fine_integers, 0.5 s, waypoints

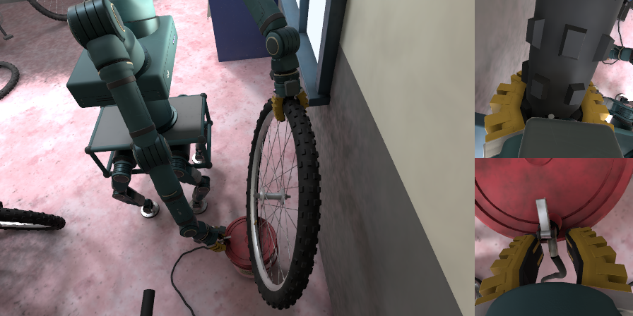R 276 -457 225, 49 1 -87, 3 -100 1, 28. L 550 -327 770, 8 -42 -91, -99 -14 -2, 35. Camera 432 -958 1388, -5 62 -78, 99 -4 -9
27592,-45737,22540,30364,553,7988,2784,55002,-32710,77042,21317,-18569,4902,3533

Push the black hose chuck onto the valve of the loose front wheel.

27585,-45736,22551,30364,552,8010,219,54841,-32848,77008,21258,-18695,5012,2655
